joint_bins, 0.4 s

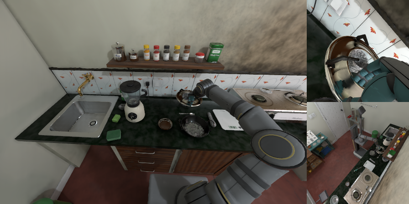R joints 68 43 84 92 -60 53 32, 561 -65 233, -3 0 -100, 100 -9 -3, 31, tips 13 17 104, 17 60 105, 4 61 105. Torso joints 518. Base. Head 3 41. Camera 24 162 698, 75 4 -66, 5 -100 0

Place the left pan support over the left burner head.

188 150 160 134 139 140 72 52 128 128 128 128 128 128 128 128 128 128 128 128 128 128 128
